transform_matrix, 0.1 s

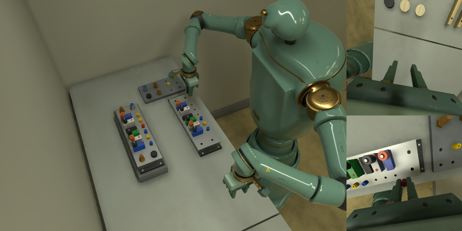R 400 -239 891, 0 0 -100, 11 -99 0, 14. L 424 367 982, 0 0 -100, 99 11 0, 36. Camera 722 759 1920, -15 -64 -75, -96 28 -5
right matrix: 0.994 0.107 0.000 0.400 0.107 -0.994 -0.003 -0.239 -0.001 0.003 -1.000 0.891; gripper: 0.014
left matrix: -0.113 0.994 0.000 0.424 0.994 0.113 0.002 0.367 0.002 0.000 -1.000 0.982; gripper: 0.036

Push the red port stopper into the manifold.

right matrix: 0.994 0.109 0.001 0.395 0.109 -0.994 0.002 -0.189 0.001 -0.002 -1.000 0.891; gripper: 0.000
left matrix: -0.113 0.994 0.000 0.424 0.994 0.113 0.001 0.367 0.001 0.000 -1.000 0.982
